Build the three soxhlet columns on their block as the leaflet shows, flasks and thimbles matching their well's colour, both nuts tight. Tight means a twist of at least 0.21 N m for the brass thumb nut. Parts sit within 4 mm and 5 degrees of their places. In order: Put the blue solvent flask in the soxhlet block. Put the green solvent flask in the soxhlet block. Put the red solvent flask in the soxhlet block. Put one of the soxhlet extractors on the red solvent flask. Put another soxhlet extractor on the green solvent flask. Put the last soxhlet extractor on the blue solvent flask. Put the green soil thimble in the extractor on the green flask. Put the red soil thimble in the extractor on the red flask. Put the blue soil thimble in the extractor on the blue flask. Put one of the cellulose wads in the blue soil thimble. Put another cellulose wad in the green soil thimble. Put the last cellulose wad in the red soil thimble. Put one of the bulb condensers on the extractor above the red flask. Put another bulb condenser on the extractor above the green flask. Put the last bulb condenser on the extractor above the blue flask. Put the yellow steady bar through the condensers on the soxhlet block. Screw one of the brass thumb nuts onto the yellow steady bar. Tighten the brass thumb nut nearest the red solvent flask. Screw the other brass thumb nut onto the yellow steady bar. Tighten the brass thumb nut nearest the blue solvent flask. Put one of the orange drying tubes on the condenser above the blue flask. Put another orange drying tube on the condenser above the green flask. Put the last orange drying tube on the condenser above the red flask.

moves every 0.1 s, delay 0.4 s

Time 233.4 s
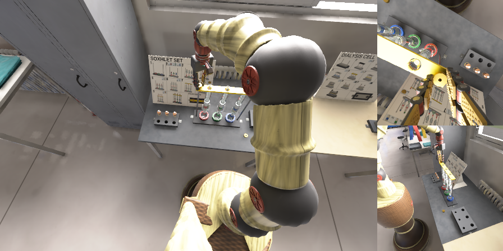C566 R523660381500600499405500469025e545546288

R501498498500558500500
R501498498500558500500
R500498498500558500500
R500498498500558500500
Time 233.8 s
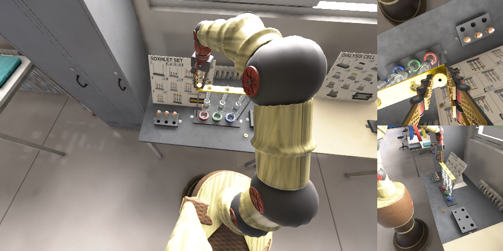C566 R523660381500600499415500553025e545546288

R500498498500558500500
R500498498500558500500
R500498498500556500500
R500498498500547500500
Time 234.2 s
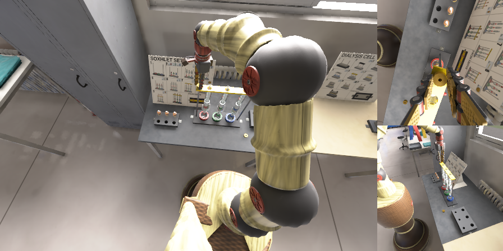C566 R523660381500600499485501599025e545546288

R500498498500536500500
R500498498500520500500
hold
hold
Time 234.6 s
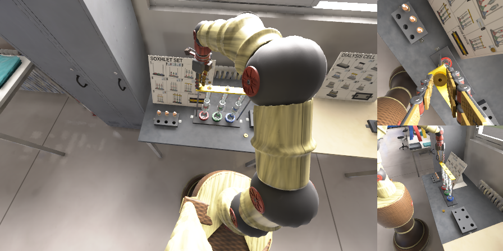C566 R522660381500600499565500576025e545546288

R500498498500486500514
R501498498500471500511
R501498498500457500500
R501498498500447500500
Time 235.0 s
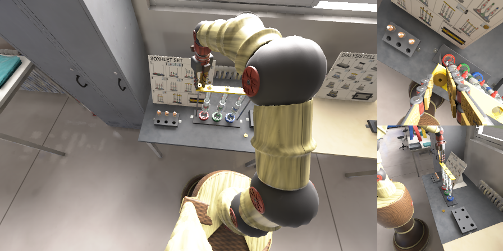C566 R522660381500600499587500550025e545546288

R501498498500442500500
R501498499500442500500
R501499499500442500500
R501499499500442500500
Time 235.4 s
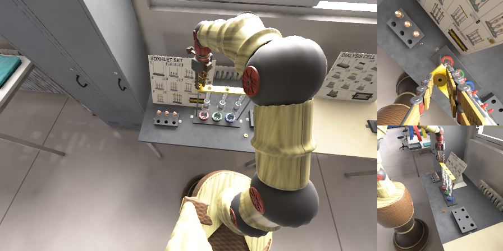C566 R523660381500600499562500578026e545546287

R501498499500442500500
R501498499500442500500
R502498499500442500500
R502498499500442500500
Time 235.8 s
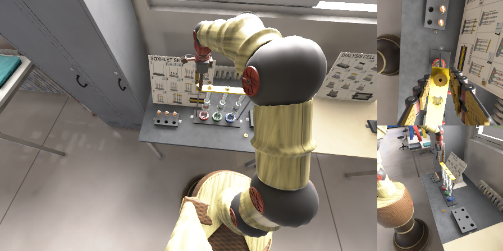C566 R523660381500600499481501598036e545546288

R501498499500442500500
R500498499500442500500
R500498499500442500500
R501498498500442500500
